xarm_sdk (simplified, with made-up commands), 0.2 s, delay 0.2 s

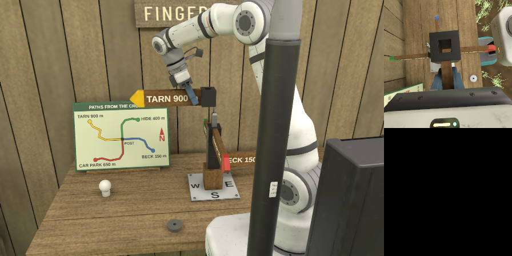R 498 185 409, -3 -42 -91, -100 7 0, 18. Base. Camera -523 367 752, 90 -15 -40, -17 -99 0
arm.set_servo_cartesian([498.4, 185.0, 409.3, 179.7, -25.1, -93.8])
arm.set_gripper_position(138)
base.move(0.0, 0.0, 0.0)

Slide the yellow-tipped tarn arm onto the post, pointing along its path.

arm.set_servo_cartesian([539.9, 156.4, 408.1, 179.9, -25.0, -93.8])
arm.set_gripper_position(0)
